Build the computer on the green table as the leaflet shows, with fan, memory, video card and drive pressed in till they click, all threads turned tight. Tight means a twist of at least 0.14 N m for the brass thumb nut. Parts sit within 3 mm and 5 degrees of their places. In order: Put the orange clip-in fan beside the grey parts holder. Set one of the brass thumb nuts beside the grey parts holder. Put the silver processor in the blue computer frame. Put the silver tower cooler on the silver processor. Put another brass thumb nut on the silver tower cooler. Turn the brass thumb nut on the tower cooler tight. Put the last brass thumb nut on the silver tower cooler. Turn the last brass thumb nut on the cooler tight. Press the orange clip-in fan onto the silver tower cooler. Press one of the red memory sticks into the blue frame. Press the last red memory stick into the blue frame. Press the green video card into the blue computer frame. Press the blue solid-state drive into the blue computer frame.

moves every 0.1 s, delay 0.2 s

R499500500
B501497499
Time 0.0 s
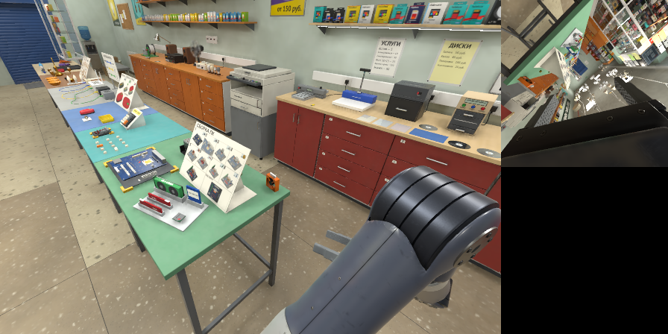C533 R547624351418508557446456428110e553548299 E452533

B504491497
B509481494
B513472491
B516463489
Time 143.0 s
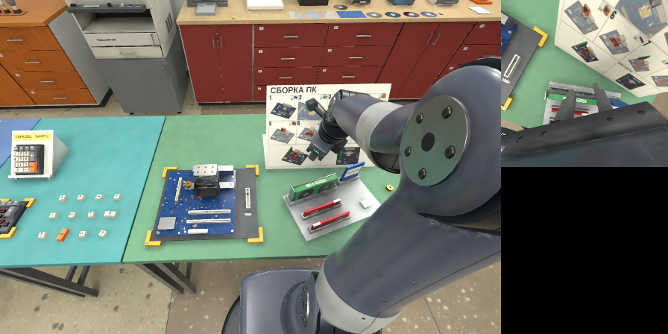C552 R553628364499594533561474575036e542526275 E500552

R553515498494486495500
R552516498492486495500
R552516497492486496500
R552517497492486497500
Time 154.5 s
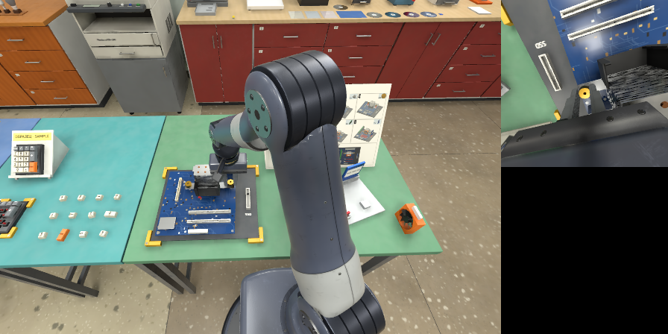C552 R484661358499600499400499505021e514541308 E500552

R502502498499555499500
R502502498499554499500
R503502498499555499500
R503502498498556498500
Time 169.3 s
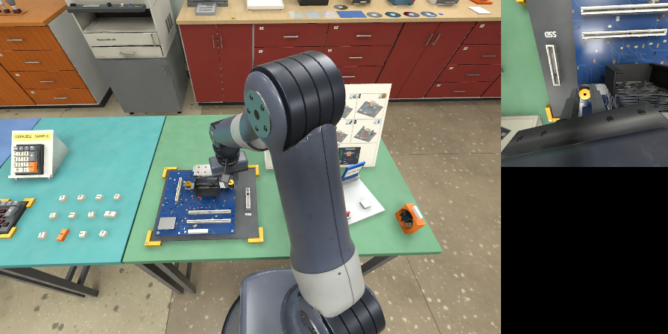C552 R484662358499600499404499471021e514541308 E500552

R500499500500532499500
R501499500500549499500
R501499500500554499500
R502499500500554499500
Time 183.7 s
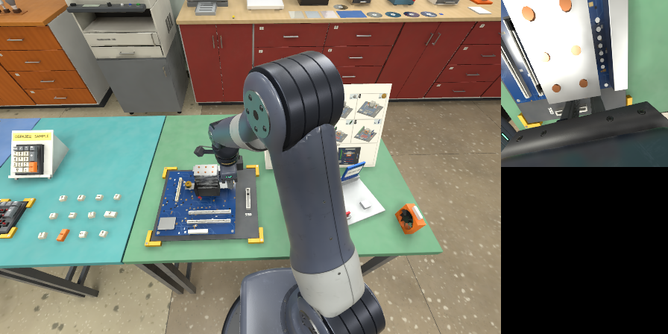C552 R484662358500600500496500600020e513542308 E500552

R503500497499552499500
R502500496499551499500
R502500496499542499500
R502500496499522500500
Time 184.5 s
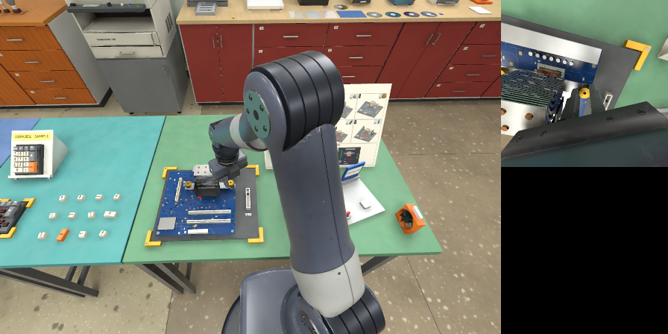C552 R484662359499600500584500554020e514542308 E500552

R502500496498518500500
R502500496498534500500
R502500496499540500500
R502500496499538499500
R501500496498524500500
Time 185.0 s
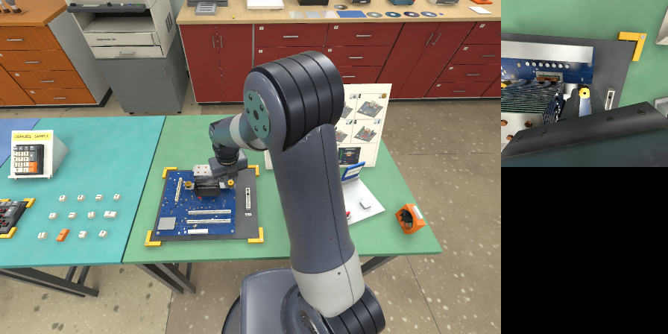C552 R484662359499600500595501532020e514542308 E500552

R501500497
R501500497500503500500
hold
hold
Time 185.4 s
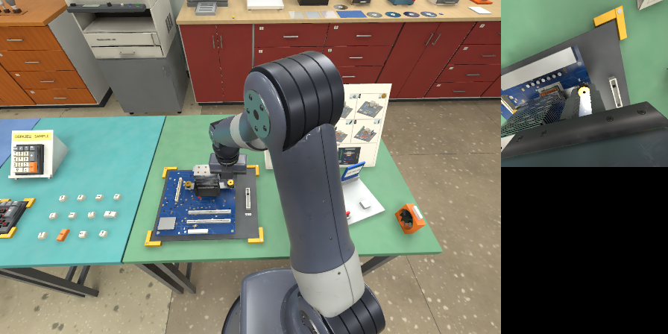C552 R484662358499600499600501497021e514542308 E500552

hold
hold
R501500497499524500500
R501500497499547499500
R501500499499554499500
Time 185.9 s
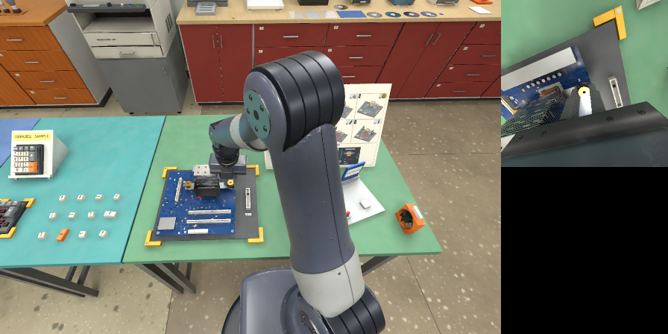C552 R484662358500600500600500492021e514541308 E500552

R502500500500551500500
R503500499500533500500
R503500499500513499500
hold
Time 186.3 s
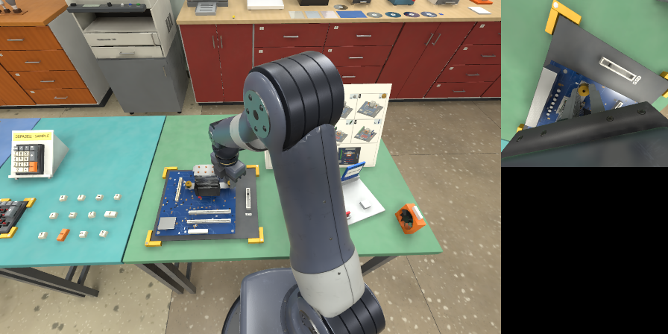C552 R484662358499600499569500427020e514542308 E500552

hold
hold
R503500499499501500510
hold
hold
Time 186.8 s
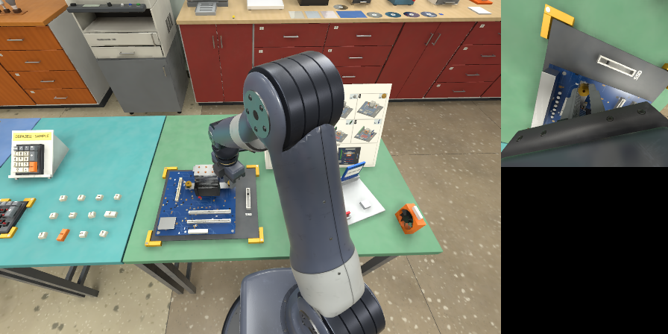C552 R484662358499600499565500424020e514542308 E500552

R501499499
hold
hold
R501497500
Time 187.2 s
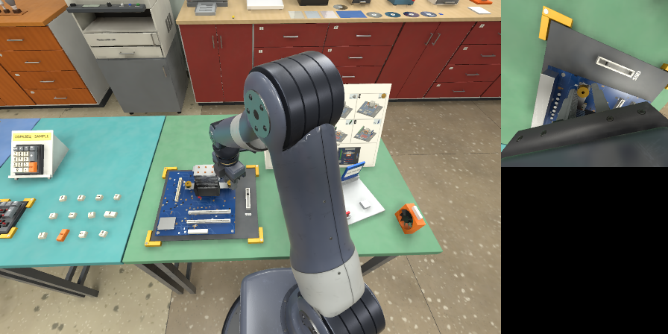C552 R484662358499600498565499424030e514542308 E500552

R501488500
R504477499501500500540
R514473500503502499540
R526474501505503499540
R540479502507505499540
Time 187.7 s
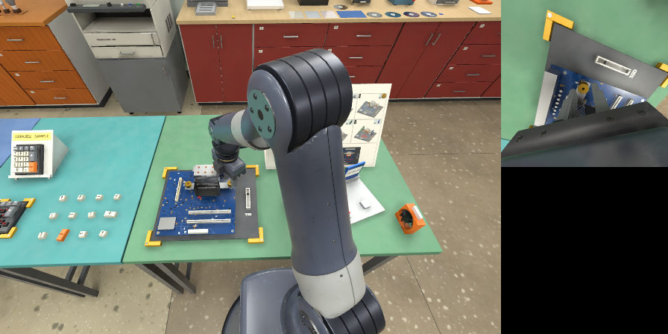C552 R485655358500600500564500423037e517538303 E500552

R551484503509506499536
R554486504510506499500
R555487504510507498500
R555487504510507498500
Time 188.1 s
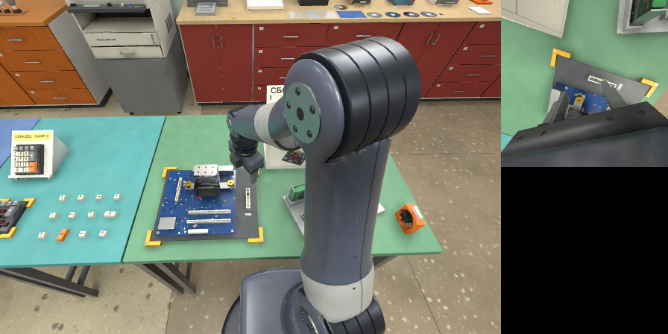C552 R501648359501600510559507420068e525532296 E500552

R555487503510507499500
R555488501509507499500
R556489500508507498500
R557490497507507498500
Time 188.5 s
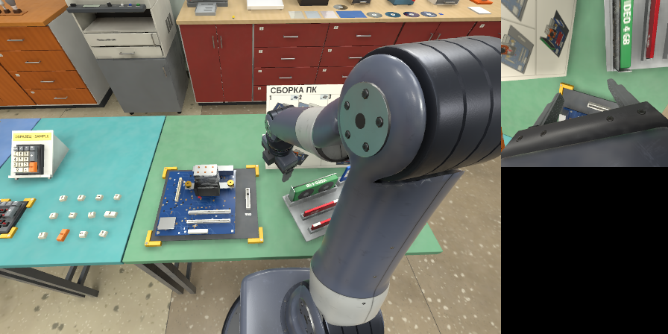C552 R524642361504597524551519416086e535528286 E500552

R557492494506507497500
R556495491504507497500
R555497489502508496500
R555498486500508496500
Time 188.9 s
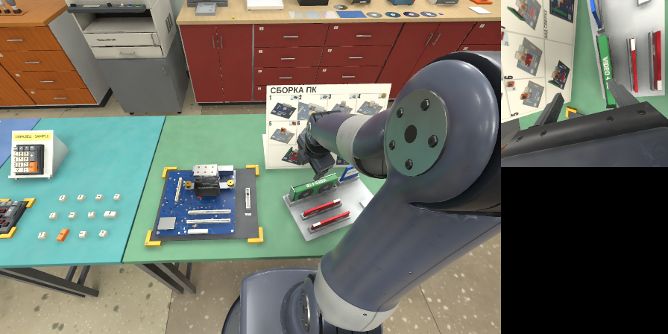C552 R552637360510593534541528413086e541526276 E500552

R555500483498508495500
R554503480496509494500
R554504477495509494500
R553506475494509493500
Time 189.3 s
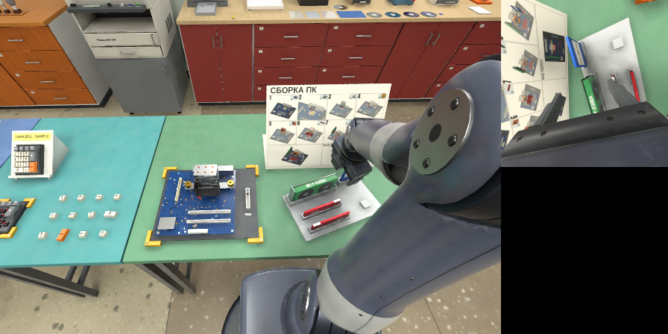C552 R576637353520593532532525409086e544526275 E500552

R552507473493509492500
R551507473493509492500
R552507472493510492500
R551507472493510491500
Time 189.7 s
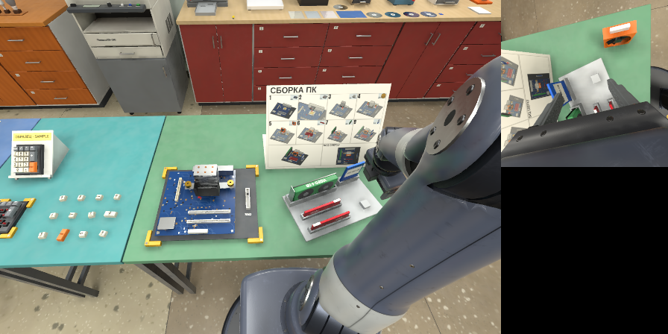C552 R596639344531593522523515404086e548526277 E500552

R548507474493509491500
R538507480495507493500
R525507486497504495500
R513508493498502497500
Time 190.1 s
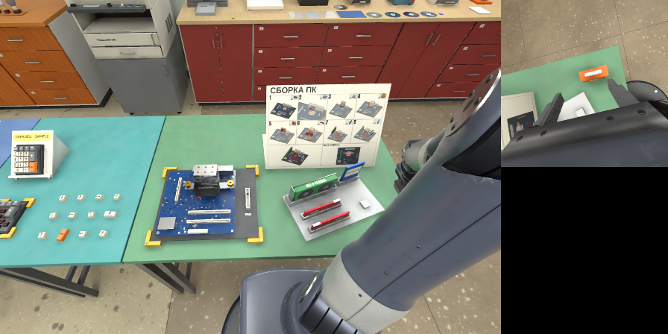C552 R618643332543590508511504401086e555528282 E500552

R504508498
R501505500
R500503500
hold
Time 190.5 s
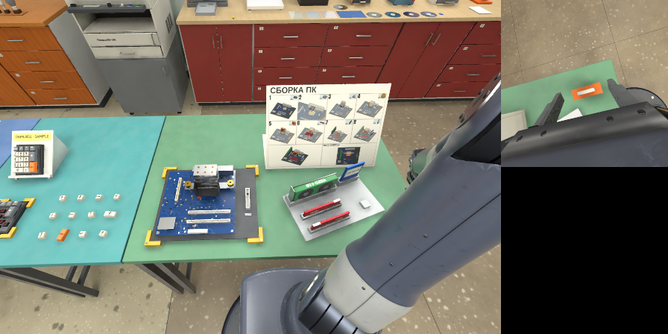C552 R625646328547588503507500400086e560530285 E500552

hold
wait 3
R499500500
hold
hold
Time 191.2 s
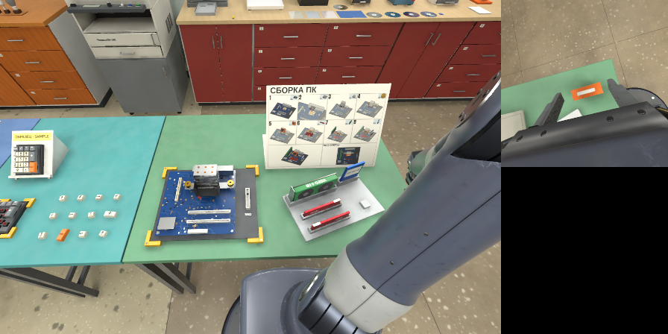C552 R625647328548588503507500400086e560530286 E500552

hold
R499506500499499500500
R498513500
R499516500
R499516500
